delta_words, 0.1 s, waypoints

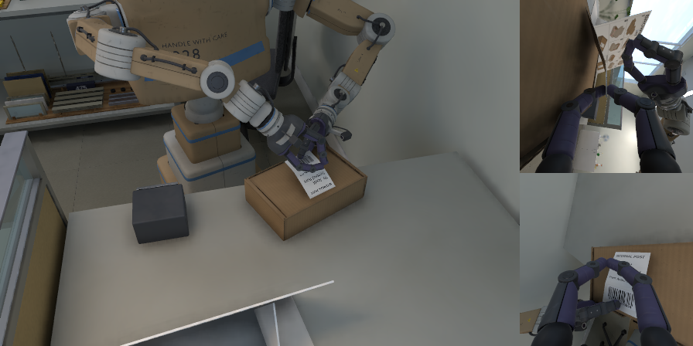R 126 678 778, 71 70 -3, -64 64 -43, 0, tips 0 -7 146, 0 7 146. L 86 715 843, -45 8 -89, 10 -98 -14, 0, tips 0 8 146, 0 -5 146. Base. Camera 832, -1 67 74, 100 2 0

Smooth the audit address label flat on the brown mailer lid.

R left 1 down 46 away 1 tipaway 0t500503499i500497499 L right 0 tipaway 0t500496499i500505498 B500500500
